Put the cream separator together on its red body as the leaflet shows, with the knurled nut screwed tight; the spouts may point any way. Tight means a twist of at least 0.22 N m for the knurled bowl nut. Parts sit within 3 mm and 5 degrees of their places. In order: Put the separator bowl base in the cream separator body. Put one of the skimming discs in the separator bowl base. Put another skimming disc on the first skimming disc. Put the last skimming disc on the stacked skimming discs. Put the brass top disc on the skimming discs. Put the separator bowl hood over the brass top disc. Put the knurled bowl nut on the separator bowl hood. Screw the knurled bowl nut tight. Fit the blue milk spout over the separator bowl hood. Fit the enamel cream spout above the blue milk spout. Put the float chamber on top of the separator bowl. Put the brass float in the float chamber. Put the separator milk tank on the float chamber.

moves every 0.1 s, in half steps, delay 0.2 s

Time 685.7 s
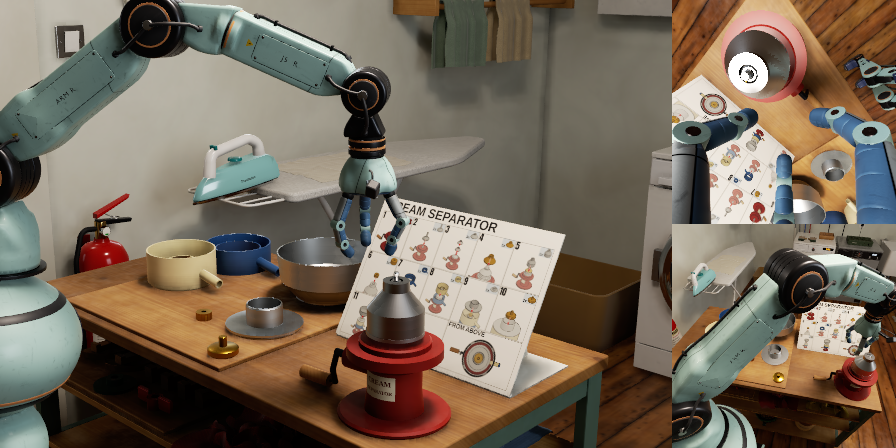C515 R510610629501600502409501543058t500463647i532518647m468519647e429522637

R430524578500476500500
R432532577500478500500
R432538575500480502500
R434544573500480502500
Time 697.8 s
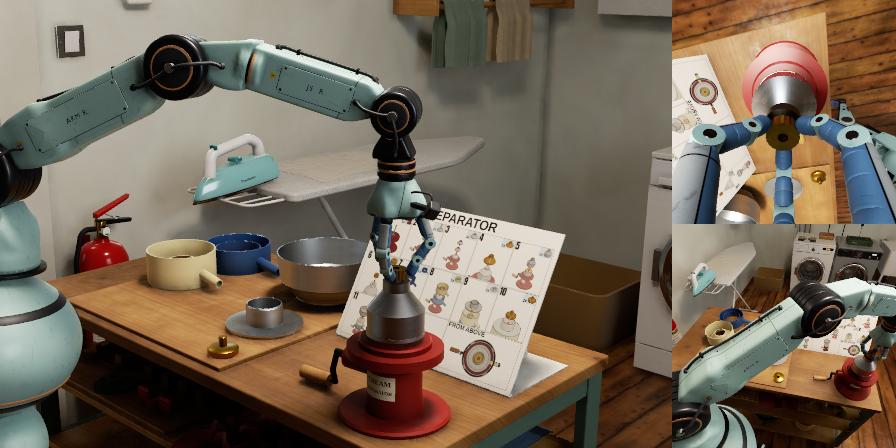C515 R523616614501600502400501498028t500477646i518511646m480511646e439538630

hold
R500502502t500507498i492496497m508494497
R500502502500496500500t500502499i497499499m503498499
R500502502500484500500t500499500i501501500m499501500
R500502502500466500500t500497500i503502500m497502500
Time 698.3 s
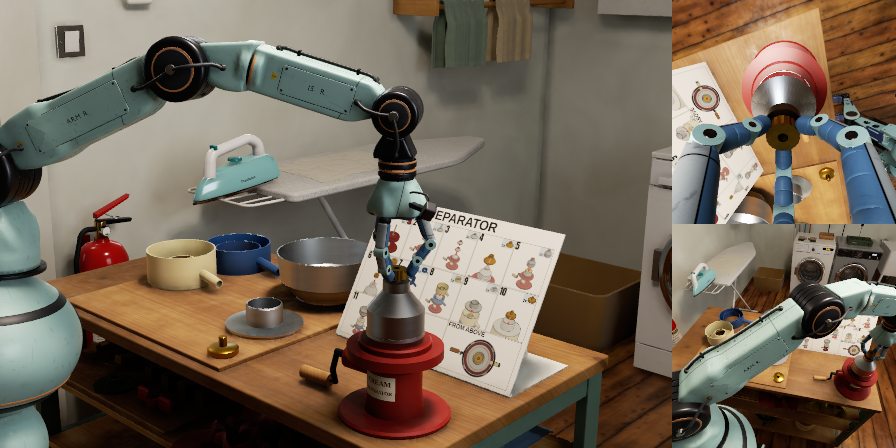C515 R523616614500600502400500502029t500477646i518511647m480511647e439538630

R500502500500436498500t500496500i504502500m496503500
R500500500500406498500
R500500500498394498500t500499500i504502500m497502500
R502500500498392498500t500499500i503501500
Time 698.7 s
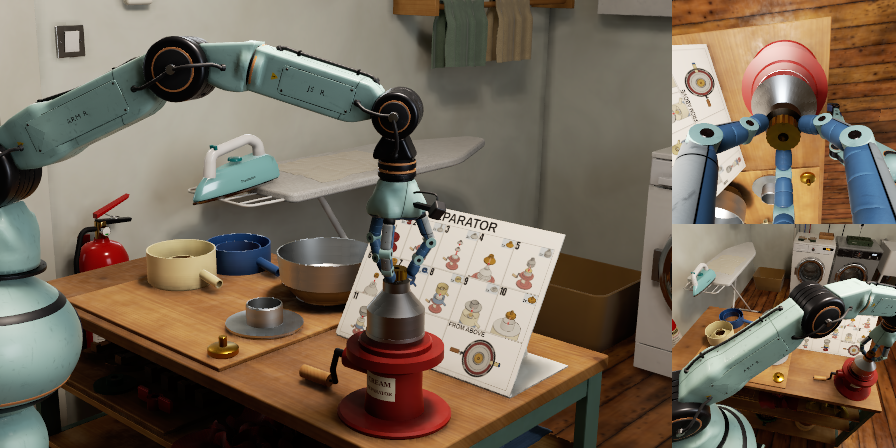C515 R523616614500600502403501475035t500474646i521513647m478512647e439538630

R500500500498392500500
R500500500498392500500
R500500500500394498500
R500500500500392498500
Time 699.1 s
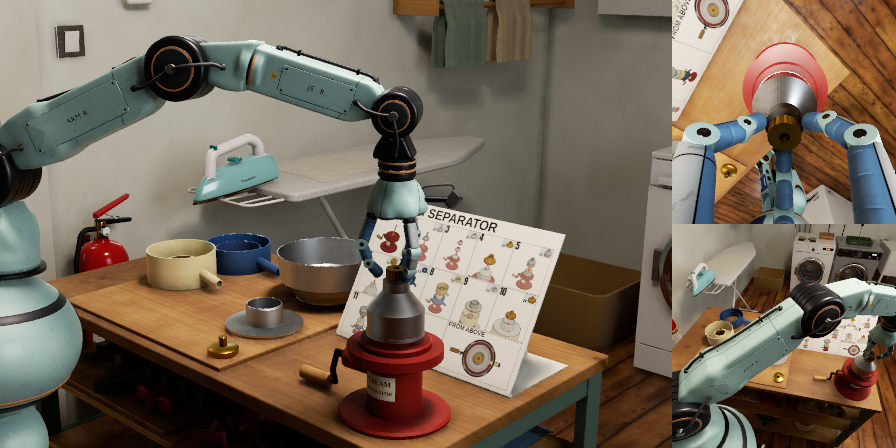C515 R523616614500600501453501412041t500472646i525515647m475514647e439538630

R500500498500392500500
R500500500498392500500
R500500500498392498500
R500500500500390498500
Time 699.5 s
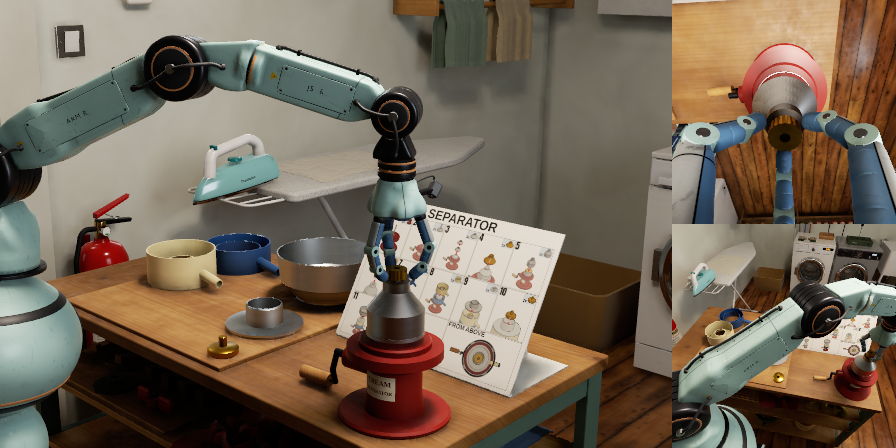C515 R523616614500600502533502406042t500471646i525515647m475514647e439539630

R500500500500392500500
R500500500498394500500
R500500500498392498500
R500500500500390498500
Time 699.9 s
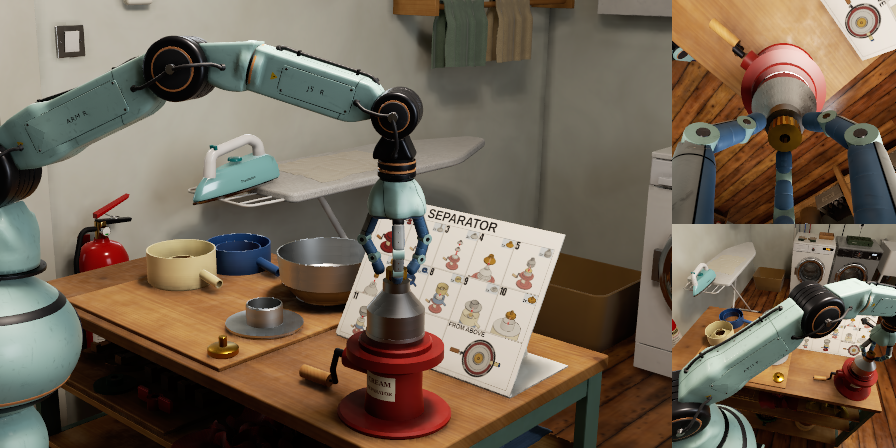C515 R523616614500600502591501460042t500471646i525515647m475514647e439538630

R500500500500392500500
R500500500498394500500
R500500500498392498500
R500500500500392498500
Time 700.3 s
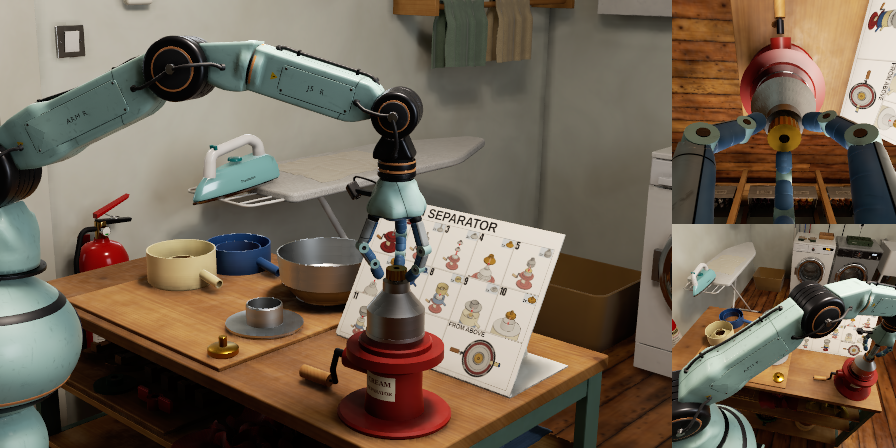C515 R523616614500600502592499540042t500471646i525515647m475514647e439538630

R500500500498392500500
R500500500498392500500
R500500500500392498500
R500500500500392498500
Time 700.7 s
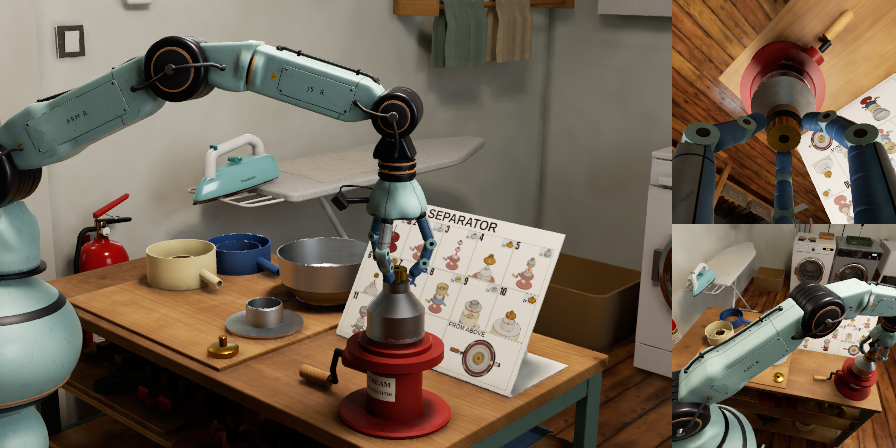C515 R523616614500600502533498594042t500471646i525515647m475514647e439538630

R500500500498392498500
R500500500498392498500
R500500500498394498500
R500500500498398500500
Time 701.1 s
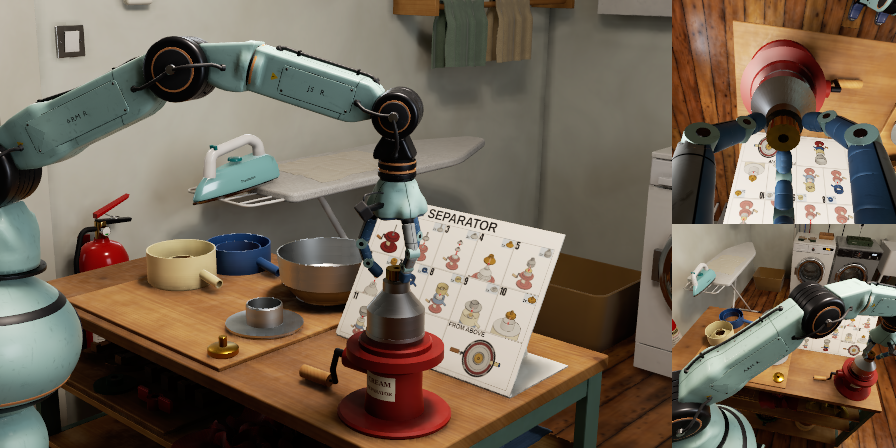C515 R523616614500600502452498588042t500471646i525515647m475514647e439538630

R500500500500438500500
R500500500500480500500
hold
hold
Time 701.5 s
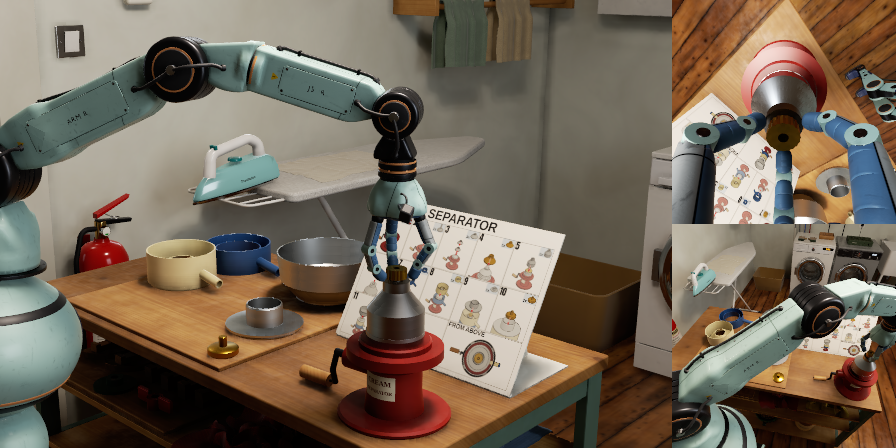C515 R523616614500600502408499539042t500471646i525515647m475514647e439539630

Rt500504500i495497500m505497500
R500500500500504500500
R500500500500516500500t500504501i495497500m505497500
R500500500500534500500t500504500i495497499m505497499
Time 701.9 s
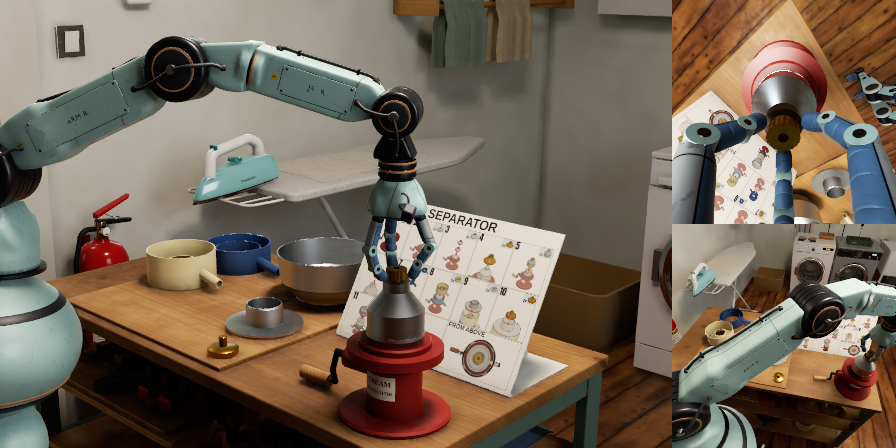C515 R523616614500600501408499538037t500473646i523514647m477513647e439538630

R500500500502564500500t500505500i495497500m505497500
R500500500502592500500t500503498i496498498m504498498
R500500500500606502500t500506497i492496496m508495496
R500500500500608502500t500509495i487494493m512492493
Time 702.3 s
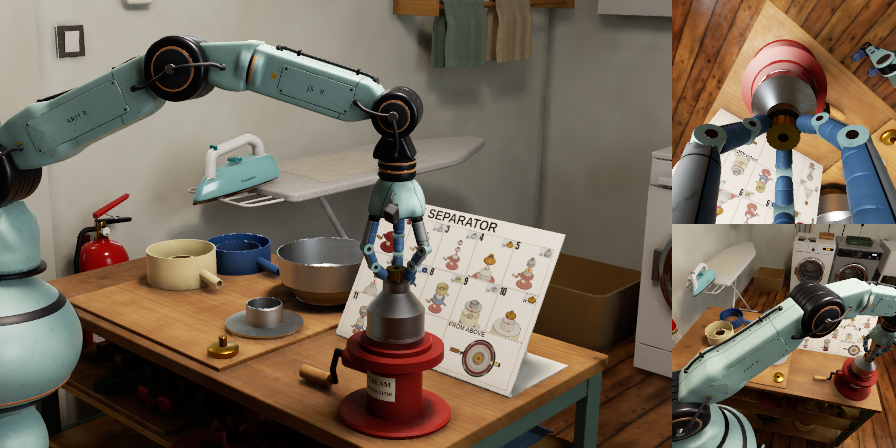C515 R523616614500600502428499569030t500477647i520511647m481512647e439538630

R500500500502608502500m512491494
R500500500502608500500t500509497
R500498500500608500500
R500498500502608502500
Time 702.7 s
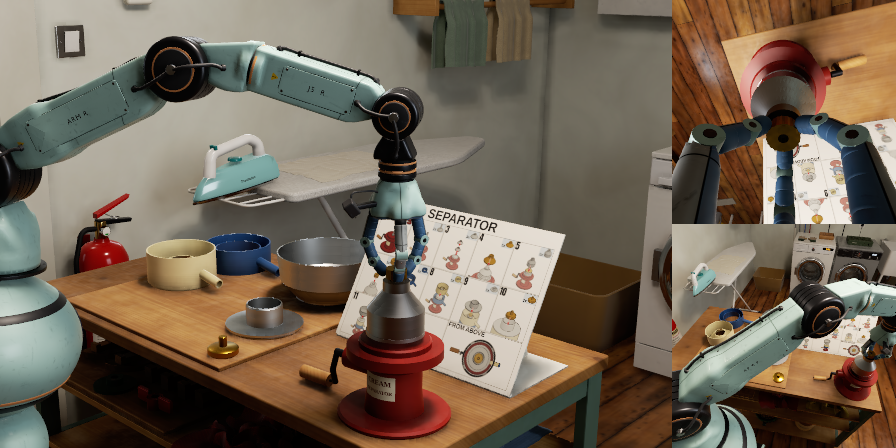C515 R523616614500600502502498600028t500477646i519510646m481512646e439538630

R500498500502608502500
R498498500502608502500
R498498500502608502500
R498498500502608502500
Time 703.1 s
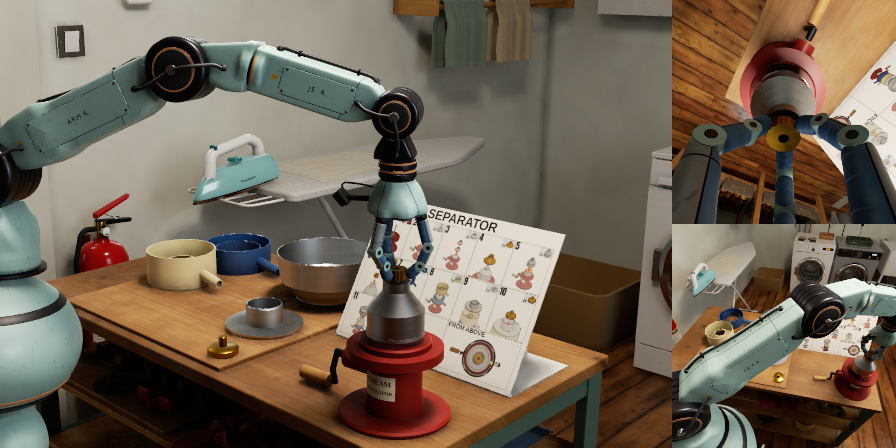C515 R523616614500600501575499566028t500478646i519510646m481512646e439539630

R498498500500608500500
R498498500500608500500
R498498500502608502500i487495495m511490494
R498498500502608502500
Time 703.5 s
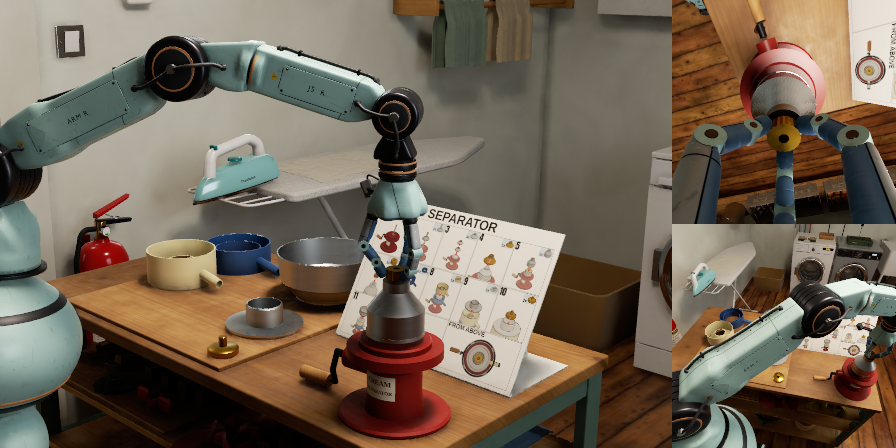C515 R523616614500600501600500490028t500478646i519511646m481512647e439538630

R498498500502608500500
R498498500502608500500
R498498500502608502500
R498498500500608502500
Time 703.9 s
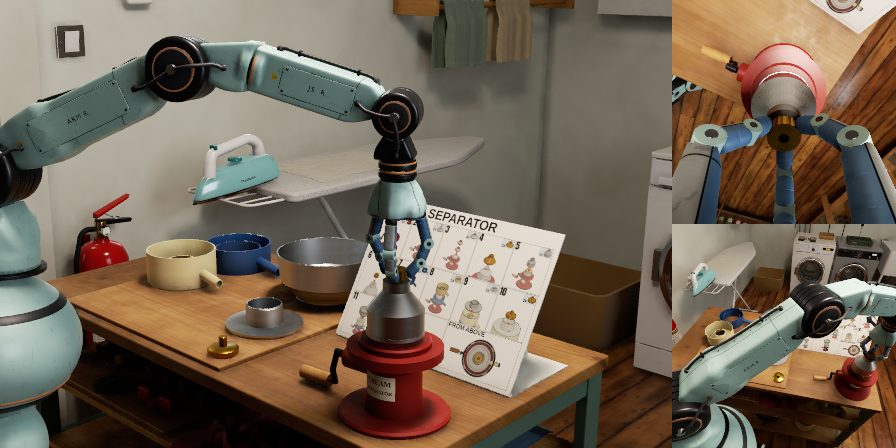C515 R523616614500600502560501420028t500478646i519511647m481512646e439538630

R498498502500608502500
R498498502502610500500
R498498500502608500500
R498498502500608502500
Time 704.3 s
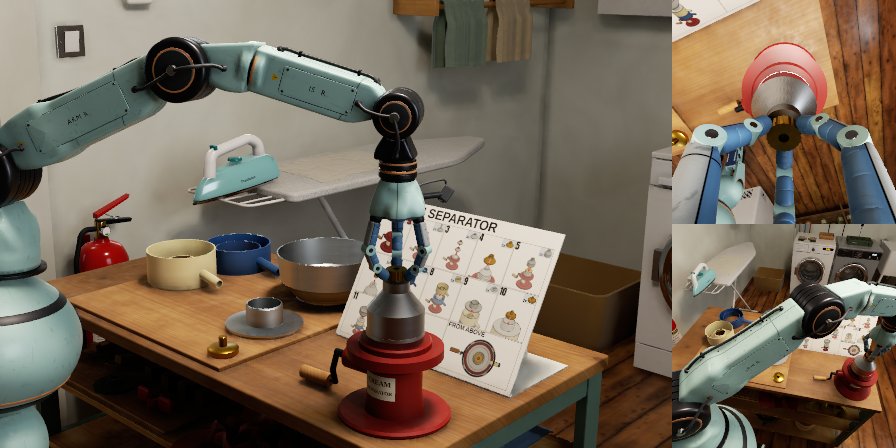C515 R523616614500600502482501402028t500478646i519511647m481511646e439539630

R500498502500608502500
R500498502502610500500
R500498502502608500500
R500498502500600502500
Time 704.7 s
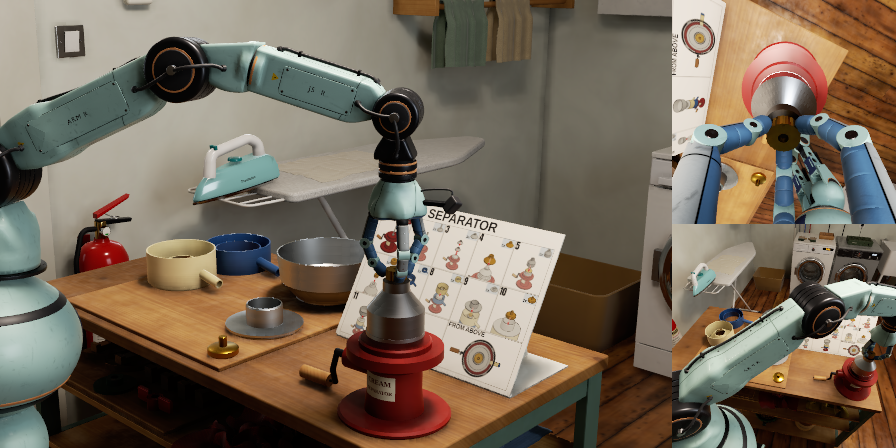C515 R523616614500600502415501447028t500478646i519511647m481511646e439539630

R500498502500562502500
R500498502500522500500
hold
hold
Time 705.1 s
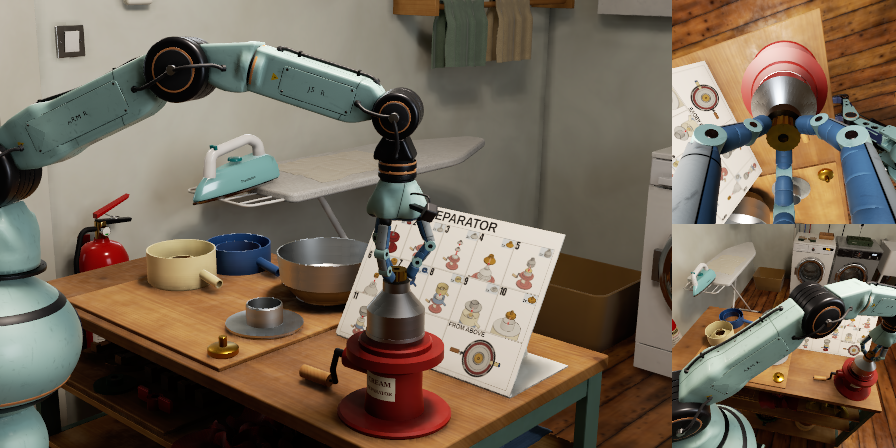C515 R523616614500600502400500502028t500477646i519511647m481511646e439539630

Rt500507498i490497496m508493496
R500500500500496500500t500502499i496499499m503497499
R500500500500482500500t500499500i501500500m499501500
R500500502500464500500t500497500i503501500m497502500
R500500502500436500500t500495500i505502500m496503500
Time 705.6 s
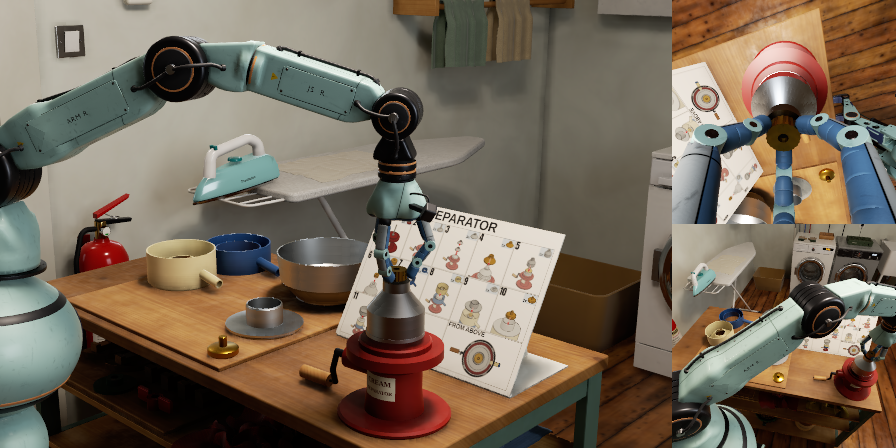C515 R523616614500600501400500500029t500477647i519511647m480511647e439538630

R500500500500408498500t500494500i506503500m495503500
R500500498500394498500t500497500i506503499
R500500500498392498500i502501500m498501500
R500502500498390498500
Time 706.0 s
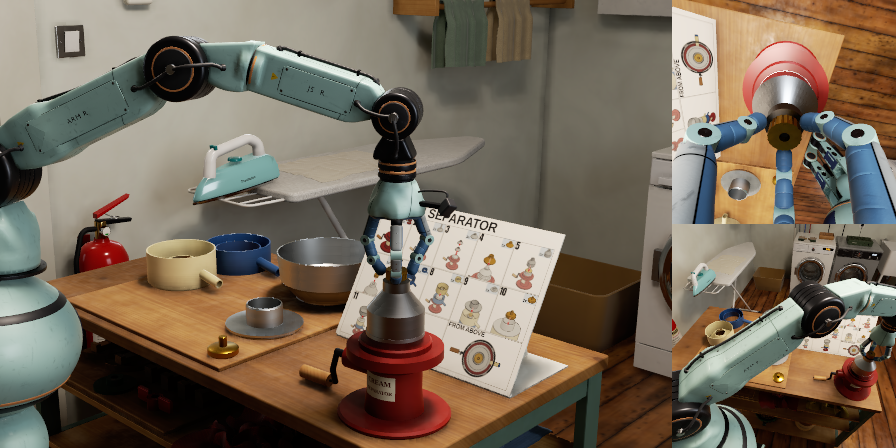C515 R523616614500600502415501447040t500471647i524514647m476514647e439538630

R500500500498392500500
R500500500500392500500
R500500500500392500500
R500500498500392498500
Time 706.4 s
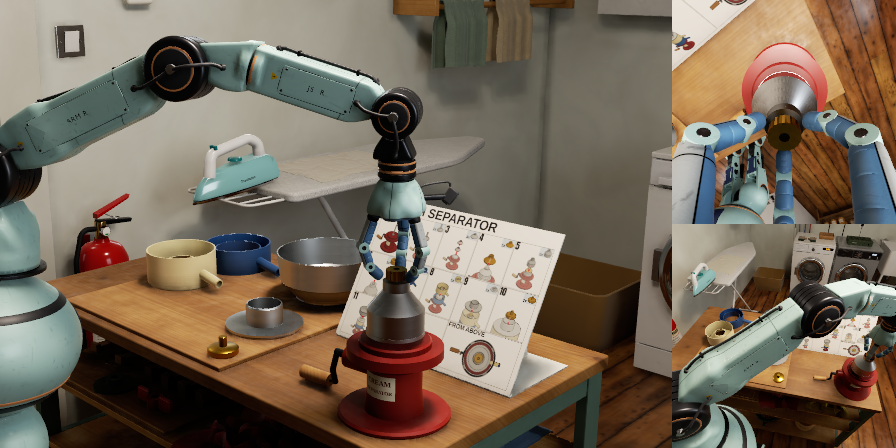C515 R523616614500600501482501402042t500471647i525515647m475514647e439538630

R500500500500392498500
R500500500498394498500
R500500500498394498500
R500500500498392500500
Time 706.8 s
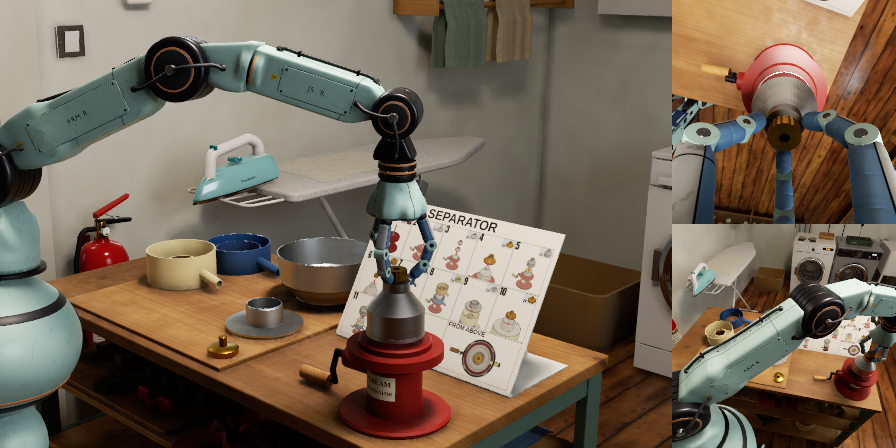C515 R523616614500600502560501420042t500471647i525515647m475514647e439539630

R500500500498392500500
R500500500500392500500
R500500500500392500500
R500500500500392498500
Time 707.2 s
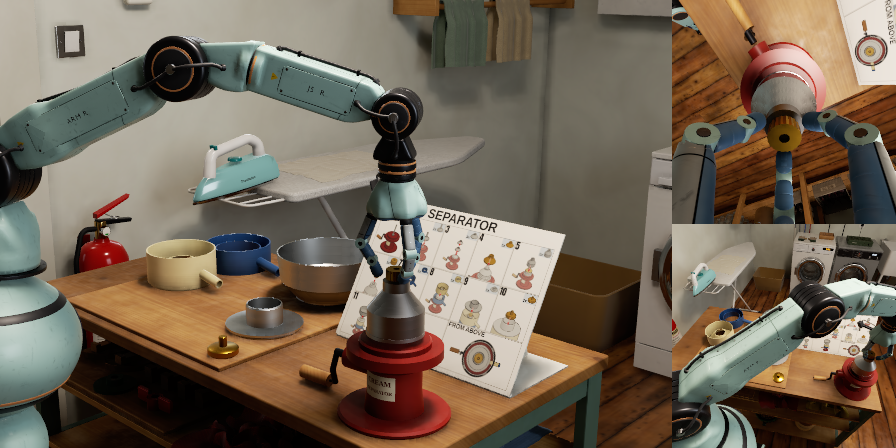C515 R523616614500600501600500490042t500471647i525515647m475514647e439538630

R500500502498392498500
R500500500498392498500
R500500500498392500500
R500500500498392500500
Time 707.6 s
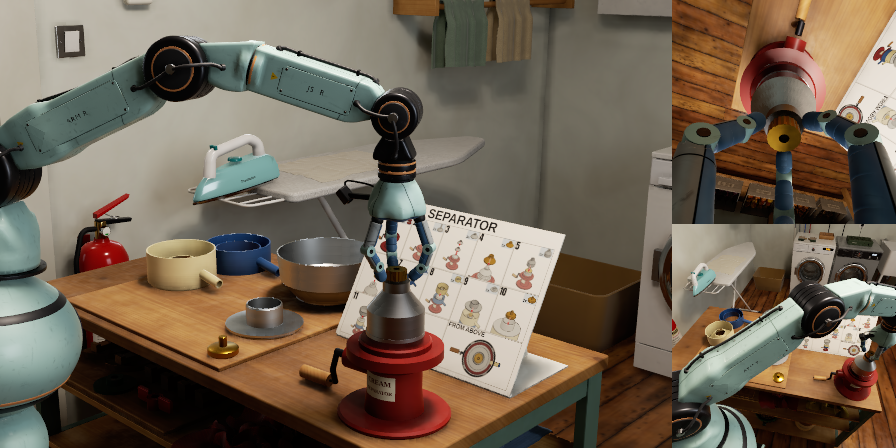C515 R523616614500600502575499566042t500471647i525515647m475514647e439538630

R500500500500392498500
R500500500500392498500
R500500500498392500500
R500500500498392500500
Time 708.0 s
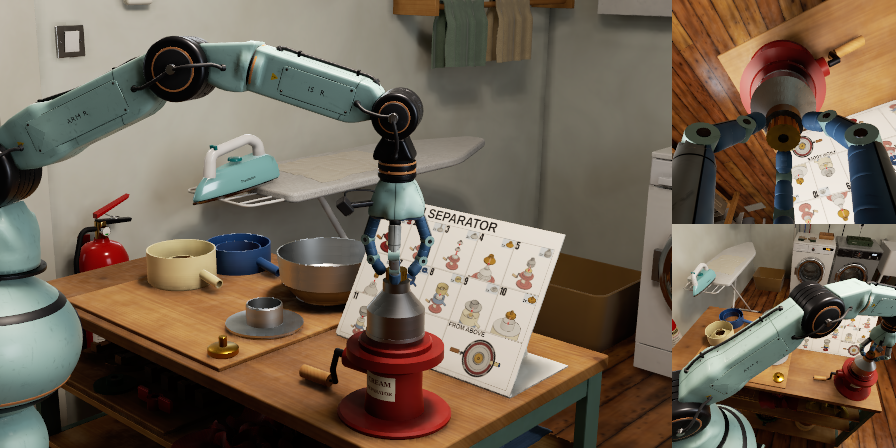C515 R523616614500600502502498600042t500471647i525515647m475514647e439538630

R500500500500392498500
R500500500500392498500
R500500500498398498500
R500500500498438498500
